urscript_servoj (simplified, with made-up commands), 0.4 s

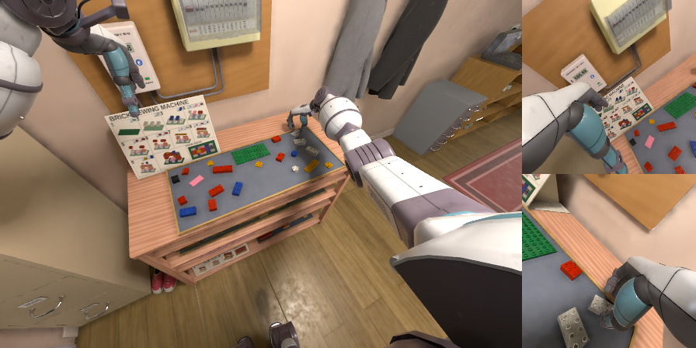R joints 66 29 -14 37 55 -60 -47, 900 -503 828, 0 0 -100, 91 41 1, 43, tips 21 26 154, 33 89 154, 9 90 154. L joints 87 39 -49 115 52 -105 55, 688 129 1249, 0 0 -100, -100 0 0, 119, tips 22 14 152, 30 -130 154, 6 -130 154. Torso joints 528. Camera 149 -25 1497, 59 -21 -78, -33 -94 0
right: servoj([1.1499, 0.5098, -0.2367, 0.6500, 0.9684, -1.0535, -0.8273])
right: rq_move(163)
right: set_thumb([0.021, 0.026, 0.154])
right: set_index([0.033, 0.089, 0.154])
right: set_middle([0.009, 0.090, 0.154])
left: servoj([1.5164, 0.6767, -0.8508, 2.0060, 0.9148, -1.8299, 0.9682])
left: rq_move(0)
left: set_thumb([0.022, 0.014, 0.152])
left: set_index([0.030, -0.130, 0.154])
left: set_middle([0.006, -0.130, 0.154])
set_torso([0.528])

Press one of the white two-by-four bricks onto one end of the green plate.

right: servoj([1.1628, 0.4934, -0.2309, 0.5793, 0.9754, -1.0167, -0.8749])
right: rq_move(179)
right: set_thumb([0.021, 0.033, 0.153])
right: set_index([0.033, 0.087, 0.154])
right: set_middle([0.009, 0.088, 0.154])
